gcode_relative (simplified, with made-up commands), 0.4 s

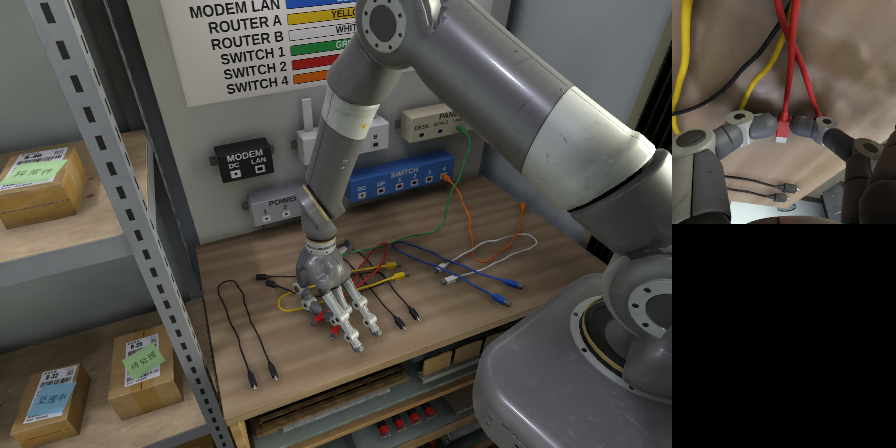R 544 137 8, -11 11 -99, -97 -24 8, 12, tips 0 -19 158, 30 123 158, 0 16 160, -30 123 158. Base. Camera 2 438 711, 68 -44 -59, -56 -82 -4

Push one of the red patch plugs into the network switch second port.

G91 G1 X-0.1 Y0.2 Z16.4 A0.0 B0.0 C0.0 S0.0
M100 (thumb) 0.0 17.0 -12.3
M100 (index) 0.0 -8.1 6.7
M100 (middle) 0.0 -28.1 -21.6
M100 (ring) 0.0 -8.7 7.1
